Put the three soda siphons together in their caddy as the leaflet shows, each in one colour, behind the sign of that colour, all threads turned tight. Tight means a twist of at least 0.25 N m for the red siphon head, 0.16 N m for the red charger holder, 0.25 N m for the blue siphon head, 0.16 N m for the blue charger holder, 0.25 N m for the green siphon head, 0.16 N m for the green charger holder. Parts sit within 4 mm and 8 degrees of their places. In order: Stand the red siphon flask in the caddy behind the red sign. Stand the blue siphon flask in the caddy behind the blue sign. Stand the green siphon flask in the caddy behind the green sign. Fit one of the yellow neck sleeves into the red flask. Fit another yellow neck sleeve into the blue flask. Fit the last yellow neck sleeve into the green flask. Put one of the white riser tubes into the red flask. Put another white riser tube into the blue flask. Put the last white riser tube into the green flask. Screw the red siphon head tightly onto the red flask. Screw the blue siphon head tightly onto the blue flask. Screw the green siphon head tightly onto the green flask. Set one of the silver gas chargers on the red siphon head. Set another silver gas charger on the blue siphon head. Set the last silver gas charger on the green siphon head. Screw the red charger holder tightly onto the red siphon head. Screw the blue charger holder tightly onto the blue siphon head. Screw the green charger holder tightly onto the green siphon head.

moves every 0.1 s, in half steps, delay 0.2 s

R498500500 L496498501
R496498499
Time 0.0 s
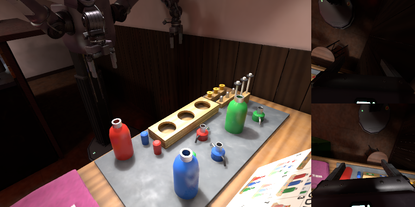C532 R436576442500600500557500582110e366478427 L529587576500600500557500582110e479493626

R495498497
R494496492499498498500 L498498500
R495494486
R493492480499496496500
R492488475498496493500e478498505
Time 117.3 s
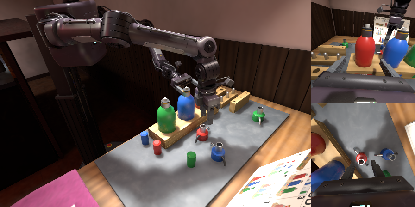C532 R544618396507600501522500402050e467524394 L542618457558523422420500440104e477552564

R500494500
hold
hold
B500501499
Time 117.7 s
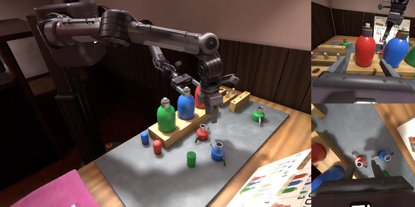C532 R547615394510599502515500401050e467523393 L542618457558523422420500440104e477552563

B501508493
B504521481
B507535468
B509546459
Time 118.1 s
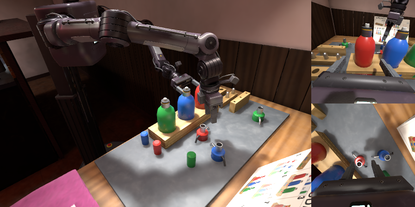C532 R546615394510599502515501401050e467523394 L542618457558523422420500441104e478552564

B510552454
B511554452
B511551454
B509544460
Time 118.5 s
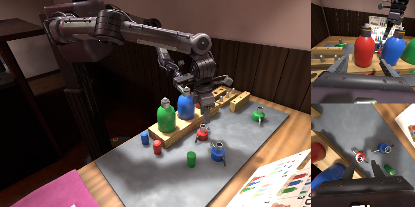C532 R540615395510599500503500400050e461523404 L543618458548523415413500451104e492552571

B507533469
R492500498500500500500 B504519481
hold
hold
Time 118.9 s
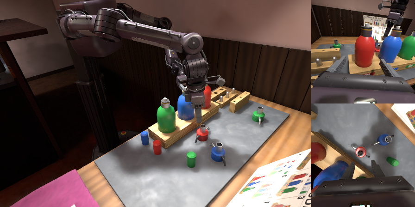C532 R534615396510600499490500400050e456523415 L545618458537523410408500462104e508552577

R493498496
hold
hold
hold
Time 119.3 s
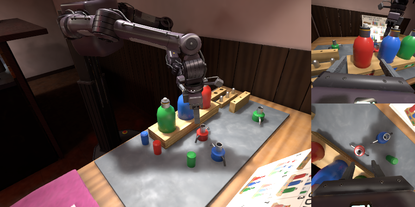C532 R533615395510599499489500401050e456523415 L544618457536523410407500463104e509552577

hold
hold
hold
R501496506500506498500 L497498505498500500500
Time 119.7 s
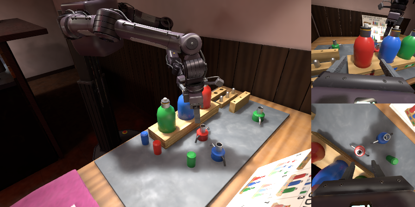C532 R533615396510600499489500401050e456523415 L545618457536523410407500463104e509552577

R505494512499512494500 L496500509496498499500
R510500517498516491500 L498504500
R513506515498520489500 L503502488
R514522512498522489500 L503500488499500498500
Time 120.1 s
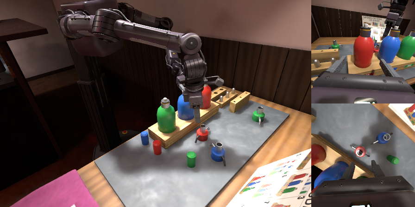C532 R534615396512599499485500401050e455523414 L544618458537522410407500462104e509553577

R513532505496522491500
R511536505498516493500
R508528502499512496500
R502516500499506498500
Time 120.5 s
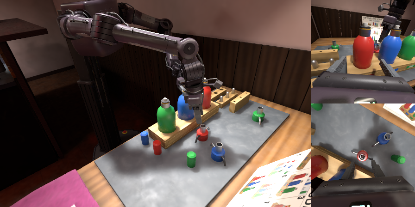C532 R537619398518598494469500405050e454526413 L545619456537521409407500462104e509555575

hold
hold
hold
hold
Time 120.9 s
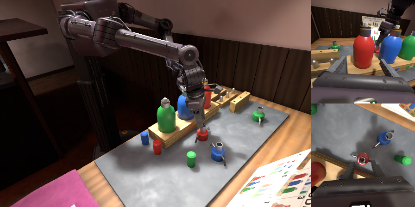C532 R539624398520598493464500407050e455529414 L545619456537521409407500462104e509554575

L500498502
L501498502
R499496504
hold
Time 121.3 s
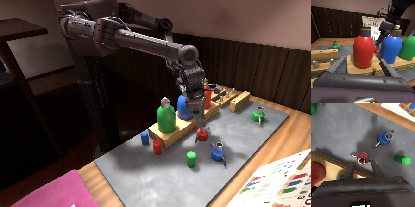C532 R539624398520598493464500407050e455529414 L545619456537521409407500462104e509554575

hold
hold
R500518500 L506502483
R504538499 L513506464
R506544499 L518510451
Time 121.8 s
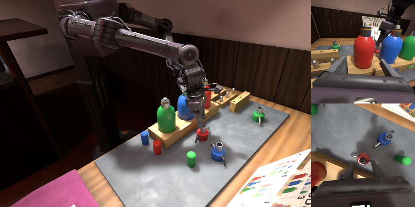C532 R539623398520598493464500407050e455529414 L545619456537521409407500462104e509554575

R504538499 L522512446
R500522500 L516510450
L511506464
L506500483
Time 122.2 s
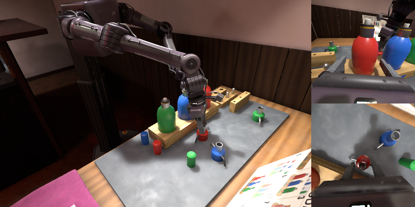C532 R541633398520598493464501407050e459535419 L550621446537520409407500462104e507558565

hold
L499498504
R497496503500500500462 L499498504500500500460
L498498501500500500460
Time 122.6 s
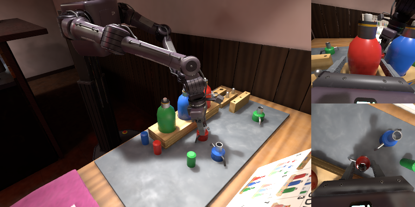C532 R541633397520598493464501407050e459536419 L552622440537521409407500462104e505561559

R495498503 L498498501500500500460
hold
hold
L499496504500500500465
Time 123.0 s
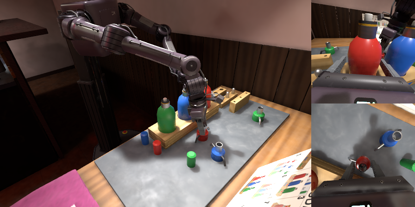C532 R541633397520598493464501407050e459536419 L552623440537521409407500462104e505561559

hold
hold
R495494503
R495474503498496500500
R497450505498492500500
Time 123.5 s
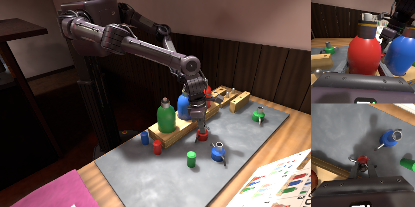C532 R541633398520598493464501407024e459536419 L552623440537521409407500462079e505560559

R496424507500486500500
R497406512500478500500
R498398516500472500500
R501400523500468500500
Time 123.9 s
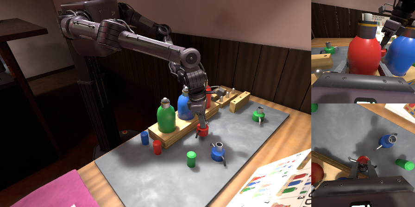C532 R541624398521598494470500405024e457530416 L552623440537521409407500462079e505560559

R503406530500466500500
R504414534500466500500
R503424538500466500500
R504432542500466500500
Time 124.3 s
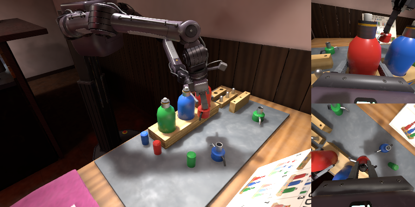C532 R542602402522597499494500400024e453517413 L552623440537521409407500462079e505561559

R506442545500466500500
R506450545500466500500
R505456547500466500500
R505460547500466500500
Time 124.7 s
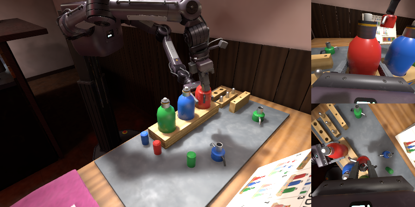C532 R544587410522597505520500402024e454509416 L552623440537521409407500462079e505561559

R507466547500466500500
R507472547500466500500
R505476548500464500500
R503480546500466500500
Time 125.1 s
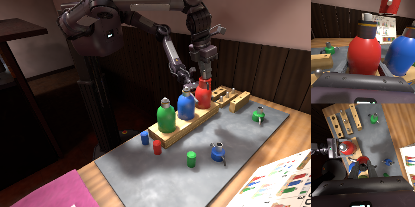C532 R546579420520597510546500411024e456504421 L552623440537521409407500462079e505560559

R503484546500466500500
R504488544498466500500
R503490540498466500500
R501494539500466500500
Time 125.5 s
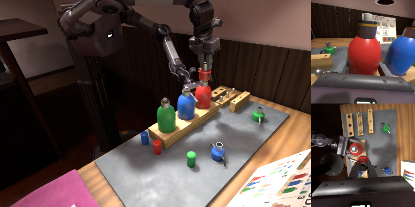C532 R548575430516597515568500427024e459501427 L552623440537521409407500462079e505560559

R502500535500466500500
R501504531500466500500
R498508526500466500500
R497512520500468500500
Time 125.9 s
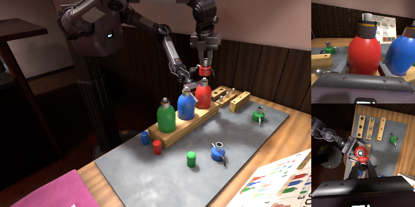C532 R549574438512598518585500447024e463500434 L552623440537521409407500462079e505560559

R495512511500476500500
R494510507500484500500
R493504504500492500500
R493500502
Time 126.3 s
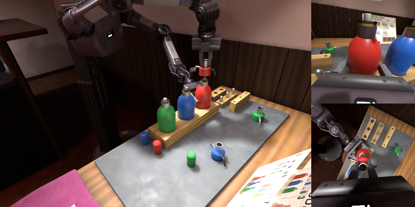C532 R550576442507598521595500469024e466501439 L552623440537521409407500462079e505560559

hold
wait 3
R493500502 L496496501
hold
hold
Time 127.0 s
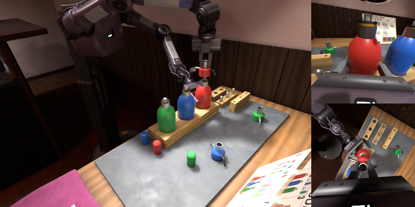C532 R549577442506598521596500472024e466501439 L552623440537521409407500462079e505560559

hold
R496504507
R497510514
R498514516
R499512514
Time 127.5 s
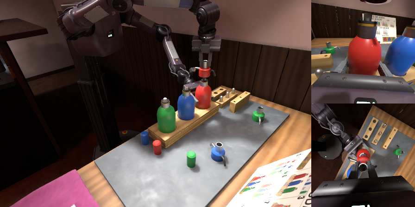C532 R550578443506598521596500472024e466501439 L552623440537521410408500462079e505560559

R498508510
R495506505
R493508502
R494512501
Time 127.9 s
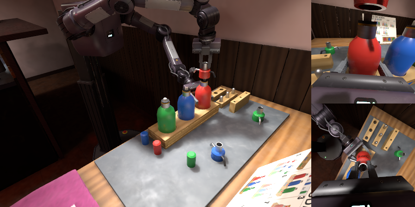C532 R550580445506598521596500472024e467503440 L552623440537521410408500462079e505560559

R496516501
R496520501
R493518502
R493514502
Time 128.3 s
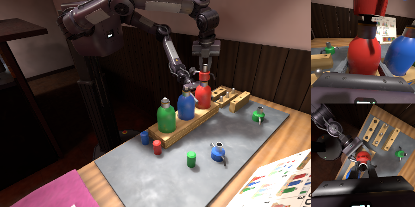C532 R550584446506598521596500472024e467504439 L552623440537521410408500462079e505560559

R496508501
R496504501
hold
hold
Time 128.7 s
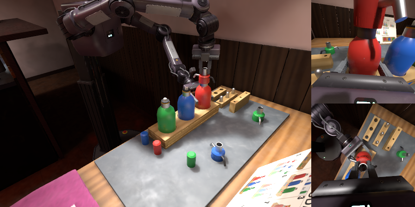C532 R550587445506598521596500472024e467506438 L552623440537521410407500462079e505560559

hold
R494500501
R494504501500498500526
hold
hold
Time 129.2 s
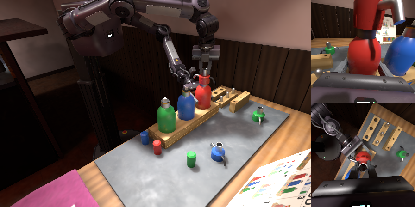C532 R550588445506598521596500472024e467506438 L552623440537521410407500462079e505560559

hold
hold
hold
hold
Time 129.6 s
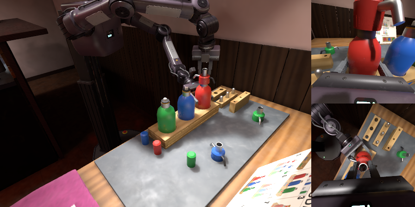C532 R550588445506598521596500473040e468506438 L552623440537521410407500462079e505560559

hold
R495498503498502500500
R494500501494502501500
R494500499487500503500
R494498499480500505500
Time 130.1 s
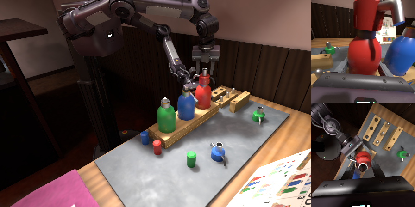C532 R550588445506598520596500472050e468506439 L552623440537521410407500462079e505560559

R494496501478500507500
R494498499480500505500
R494498499485500504500
R494498499491500502500
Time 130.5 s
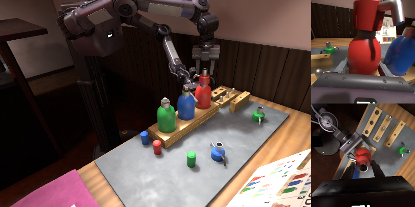C532 R550588445502600508596500472050e470506446 L552623440537521409407500462079e505561559

hold
hold
R494498501500500500462
hold
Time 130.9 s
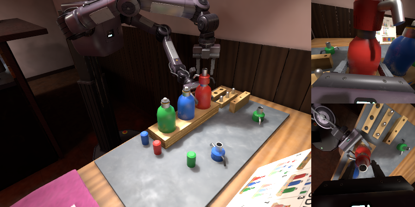C532 R550588444500600500596500472050e471506451 L552623440537521409407500462079e505561559

hold
hold
hold
hold
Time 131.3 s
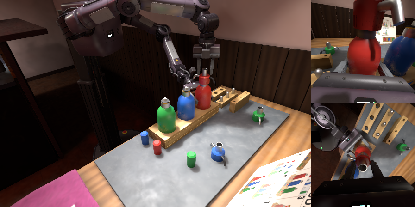C532 R550588444500600500596500473045e471506451 L552623440537521409407500462079e505560559

hold
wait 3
R494500501500544500500
R494500501500586500500
R493500502500600498500
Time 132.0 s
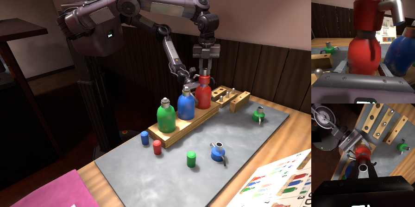C532 R550588445500600500596500472024e471506451 L552623440537521409407500462079e505560559

R493500502500600498500e506520510
R494500501500600500500e504510507
R494500501500600500500e504510509
R494500501500602500500e504512507
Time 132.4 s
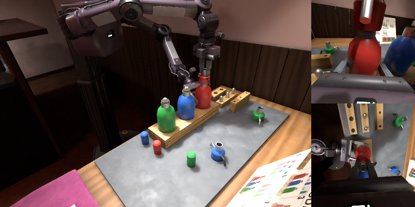C532 R550588445500600500555500416024e473511452 L552623440537521409407500462079e505560559

R493500502500602500500e503508503
R493500502500600500500e503508503
R494500501500600498500e504516507
R494500501500602498500e504516507
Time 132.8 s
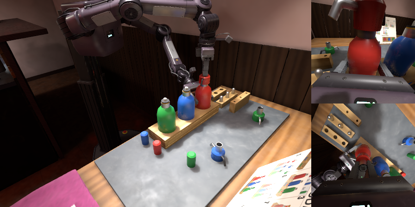C532 R550588444500600500490500401024e473510452 L552623440537521409407500462079e505560559

R493500502500602500500e503506505
R493500502500602500500e503506505
R493500502500600498500e503510505
R494500501502600499500e503512505
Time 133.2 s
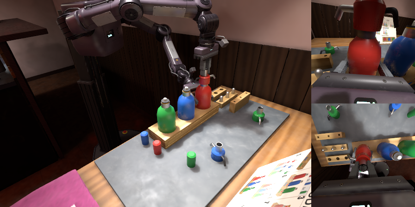C532 R550588444500600500417500444024e473511453 L552623440537521409407500462079e505560559

R494500501502602499500e503512505
R493500502500602498500e502510507
R493500502500602498500e501506502
R494500501500602498500e501506502
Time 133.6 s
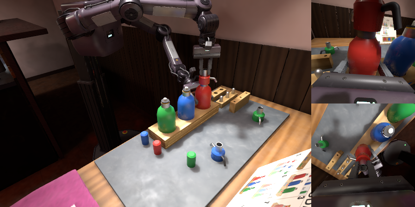C532 R550589444500600500402500518024e473511453 L552623440537521410407500462079e505560559

R494500501500600498500e502510507
R496500501500600498500e504512509
R496500501500602498500e502508509
R494500501500602498500e501506504
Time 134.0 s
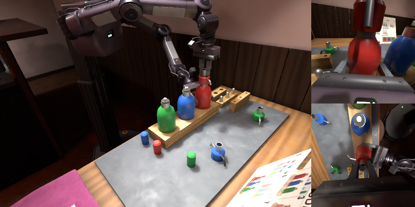C532 R550589445500600500443500582024e473511452 L552623440537521409407500462079e505561559

R494500501500600500500e503508503
R494500501500602500500e504510509
R493500502500598500500e506516510
R493500502500582498500
